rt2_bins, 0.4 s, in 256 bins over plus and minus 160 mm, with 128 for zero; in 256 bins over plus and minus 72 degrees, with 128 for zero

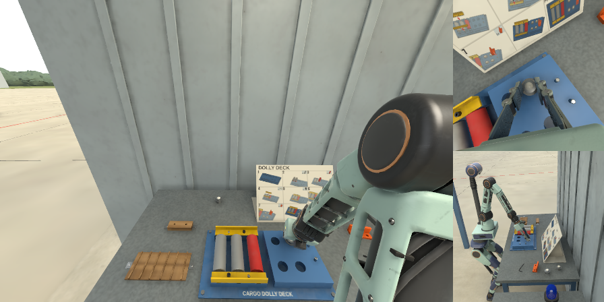R 446 -142 68, 49 -15 -86, -31 -95 -1, 32. Base. Camera 9 136 665, 91 0 -41, 0 -100 0

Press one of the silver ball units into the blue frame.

0 128 128 125 128 128 128 255 128 128 128
